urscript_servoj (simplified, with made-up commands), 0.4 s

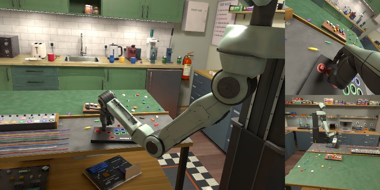R joints 56 33 83 -27 -91 46, 382 -596 24, 3 1 -100, -32 -95 -2, 8, tips 21 38 123, 24 78 131, 8 53 90, -13 49 80. Torso joints 607. Base. Camera 580 551 630, -32 -89 -31, -95 32 7
servoj([0.9845, 0.5691, 1.4461, -0.4698, -1.5830, 0.8036])
rq_move(237)
set_thumb([0.021, 0.038, 0.123])
set_index([0.024, 0.078, 0.131])
set_middle([0.008, 0.053, 0.090])
set_ring([-0.013, 0.049, 0.080])
set_torso([0.607])
set_base([0.000, 0.000, 0.0000])

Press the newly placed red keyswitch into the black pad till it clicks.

servoj([0.9819, 0.5807, 1.4692, -0.4838, -1.6221, 0.7834])
rq_move(215)
set_thumb([0.024, 0.028, 0.135])
set_index([0.024, 0.079, 0.131])
set_middle([0.008, 0.053, 0.089])
set_ring([-0.013, 0.049, 0.079])
set_torso([0.606])
set_base([0.000, 0.000, -0.0013])
